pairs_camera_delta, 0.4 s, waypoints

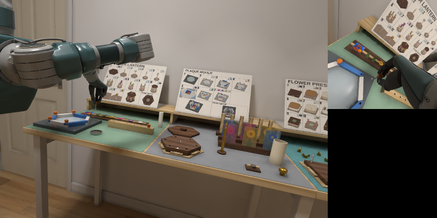R -367 -42 1034, -10 97 21, 27 -18 95, 7, tips 15 34 124, 23 57 126, 6 55 125, -10 42 56, -22 42 51. Base. Camera 334, 10 -97 -20

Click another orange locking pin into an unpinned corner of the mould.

position x=-44 y=+27 z=+17 rotation rx=+0.1 ry=-0.1 rz=+0.1 grip=-7 thumb thumb_x=+2 thumb_y=+19 thumb_z=-7 index index_x=-2 index_y=-13 index_z=-5 middle middle_x=-1 middle_y=-8 middle_z=-4 ring ring_x=+0 ring_y=+2 ring_z=-1 little little_x=+0 little_y=+1 little_z=-1 | base forward=+0 left=+0 turn_left=+0.0
